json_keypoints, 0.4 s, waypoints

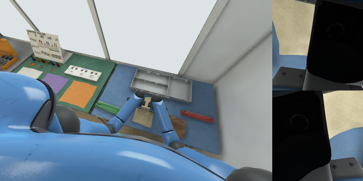R 429 -22 46, 0 0 -100, 100 0 0, 10. L 430 92 47, 0 0 -100, -100 0 0, 6. Base. Camera 95 20 897, 49 15 -86, 29 -96 0
{"right": {"points": [429.3, -21.8, 165.7, 414.4, -21.6, 45.7, 444.4, -21.5, 45.7]}, "left": {"points": [429.4, 92.8, 167.4, 416.6, 92.3, 47.3, 442.8, 92.4, 47.4]}, "base": [0.0, 0.0, 0.000]}

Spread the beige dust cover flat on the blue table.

{"right": {"points": [429.2, -21.4, 166.6, 416.4, -21.6, 46.6, 442.5, -21.5, 46.6]}, "left": {"points": [429.1, 92.8, 168.7, 417.3, 92.3, 48.7, 442.1, 92.5, 48.8]}, "base": [-0.1, -0.2, 0.000]}
